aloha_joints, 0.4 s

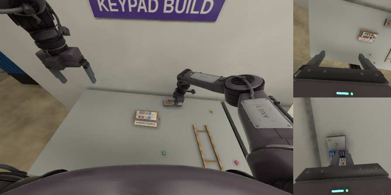R joints 84 23 -120 52 -60 14 35, 599 -243 38, 1 0 -100, -100 0 -1, 18. L joints -17 141 35 108 -78 48 137, 429 276 432, 0 0 -100, 0 -100 0, 110. Torso joints 850. Base. Head 0 51. Camera 127 2 696, 62 0 -78, 0 -100 0
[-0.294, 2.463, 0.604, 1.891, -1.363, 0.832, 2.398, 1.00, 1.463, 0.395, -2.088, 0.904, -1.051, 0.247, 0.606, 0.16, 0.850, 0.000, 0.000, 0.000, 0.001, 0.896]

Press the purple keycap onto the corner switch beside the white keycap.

[-0.293, 2.465, 0.603, 1.889, -1.365, 0.835, 2.395, 1.00, 1.481, 0.406, -2.096, 0.933, -1.056, 0.250, 0.616, 0.00, 0.849, 0.000, 0.000, 0.000, 0.001, 0.896]
